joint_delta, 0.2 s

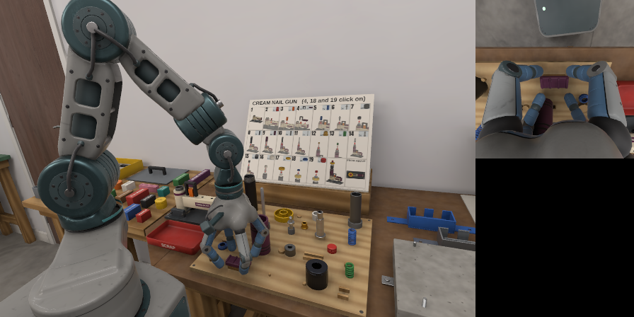R joints -42 101 14 136 0 31 -98, 326 -121 34, 0 1 -100, 78 63 1, 64, tips 0 -42 157, 42 0 158, 0 41 157, -42 0 157. Torso joints 568. Base. Camera -156 -351 446, 88 37 -31, 35 -93 -11

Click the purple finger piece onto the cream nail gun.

R501499519504500475500494t500503500i496500500m500497500r504500500
